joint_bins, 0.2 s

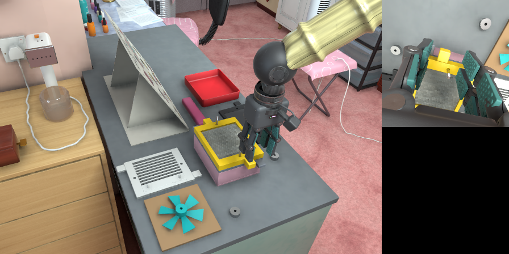R joints 155 19 25 119 -36 -49 65, 615 -137 145, 1 0 -100, 39 92 0, 47. Torso joints 505. Base. Camera 331 394 705, 52 -55 -65, -71 -70 2

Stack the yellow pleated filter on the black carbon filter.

128 128 128 129 128 129 128 108 128 128 128 128
